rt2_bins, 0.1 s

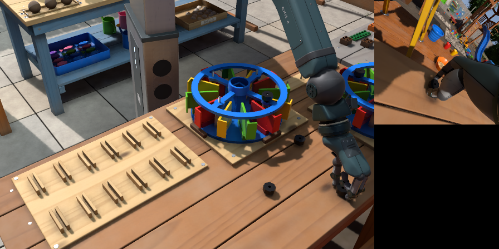R 150 -742 8, 0 0 -100, 10 -99 0, 15, tips 15 24 124, 15 65 126, 7 43 74. Base. Camera -365 -1194 680, 24 73 -64, 95 -31 0

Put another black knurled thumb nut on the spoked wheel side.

0 128 128 128 128 128 128 255 128 131 128 128 126 127 128 128 128 128 128 128
